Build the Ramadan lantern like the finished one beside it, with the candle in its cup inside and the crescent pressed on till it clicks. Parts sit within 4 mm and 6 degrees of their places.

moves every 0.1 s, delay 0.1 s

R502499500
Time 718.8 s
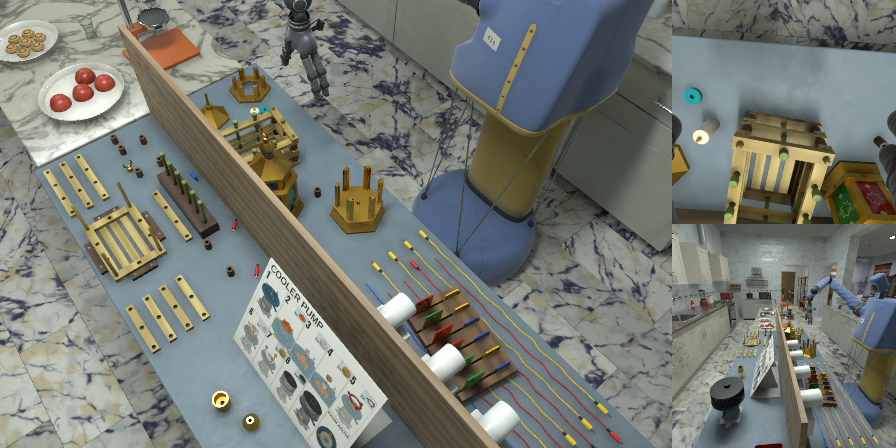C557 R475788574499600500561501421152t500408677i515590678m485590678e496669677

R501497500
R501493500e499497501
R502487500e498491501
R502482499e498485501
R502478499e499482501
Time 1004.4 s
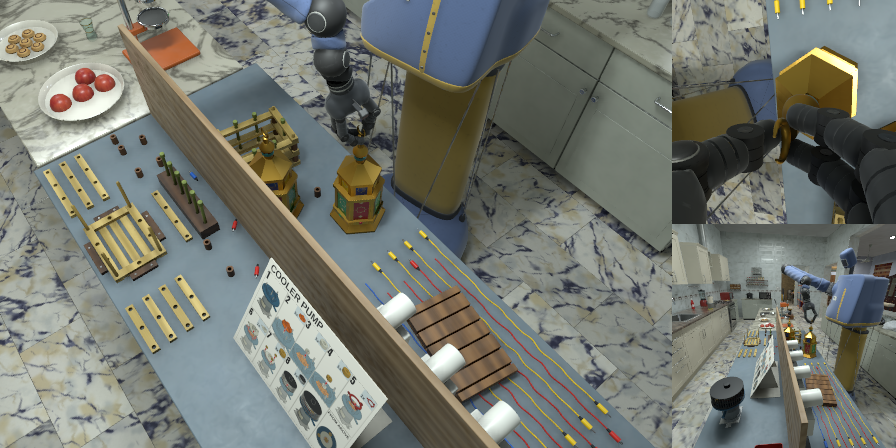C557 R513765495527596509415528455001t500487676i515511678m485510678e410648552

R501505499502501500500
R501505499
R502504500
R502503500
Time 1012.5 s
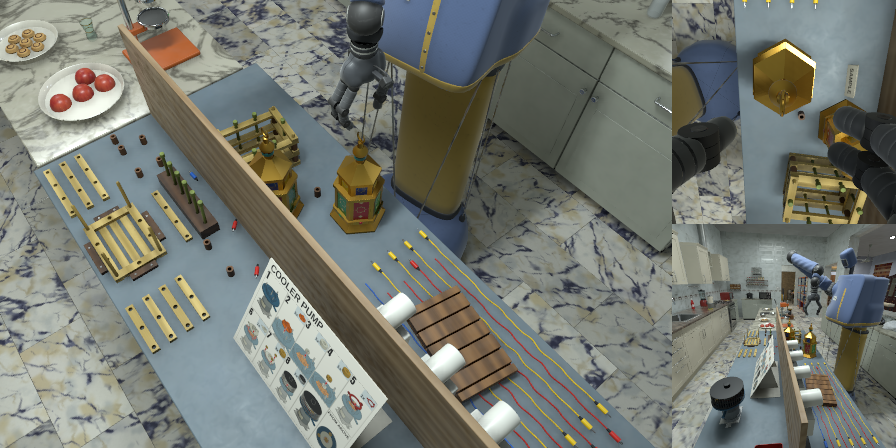C557 R514742495500600499417500444073t500451676i515547678m485547678e429619552

R501491499
hold
hold
hold
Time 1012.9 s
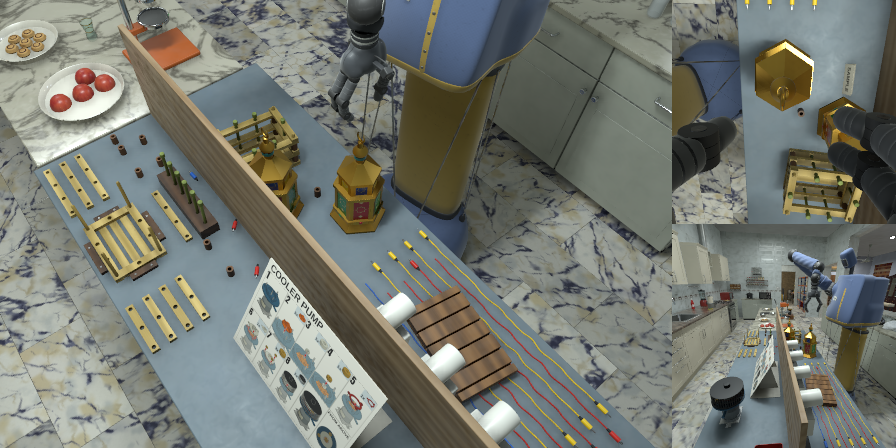C557 R514739494500600500417500444073t500451676i515547678m485547678e429618553

hold
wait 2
R503499501
hold
hold
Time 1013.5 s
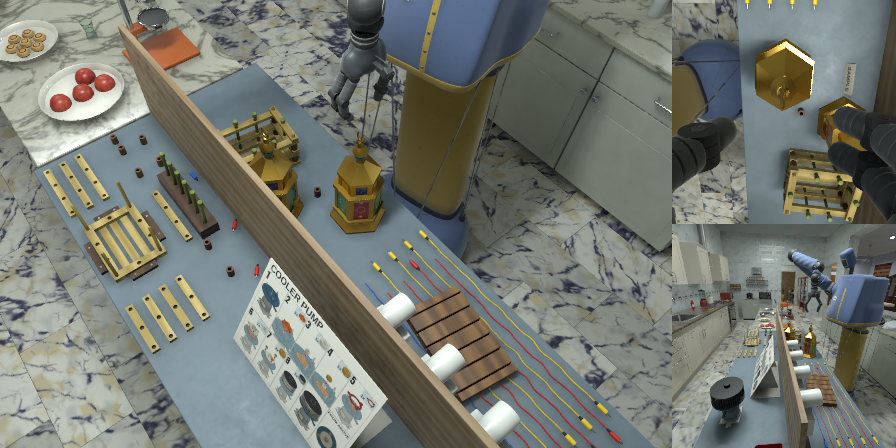C557 R514739494500600500417500444073t500451676i515547678m485547678e429617553

hold
hold
hold
hold
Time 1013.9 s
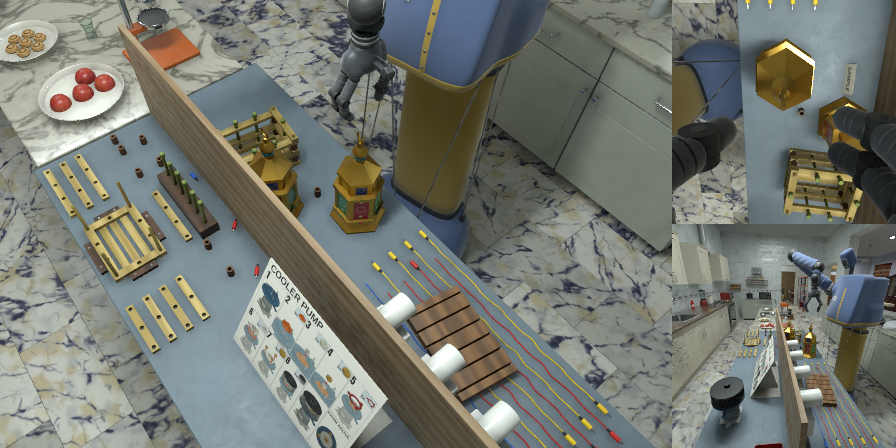C557 R514739495500600500417500444073t500451676i515547678m485547678e429617553

hold
hold
hold
hold
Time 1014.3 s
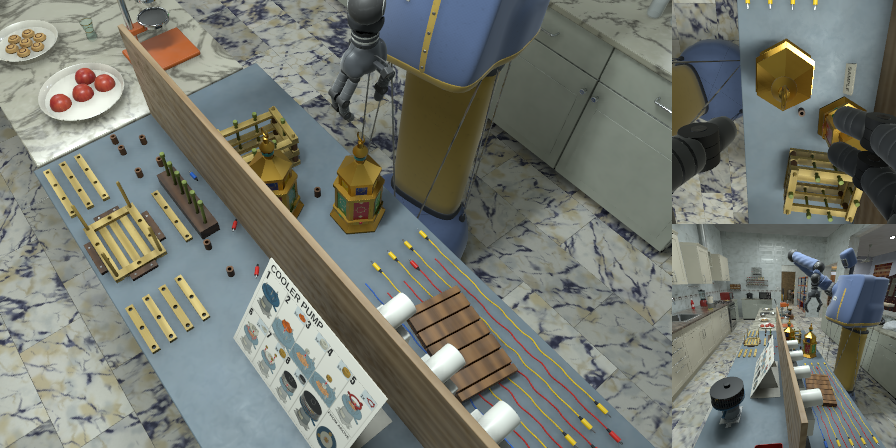C557 R514739495500600500417500444073t500451676i515547678m485547678e429617553

done
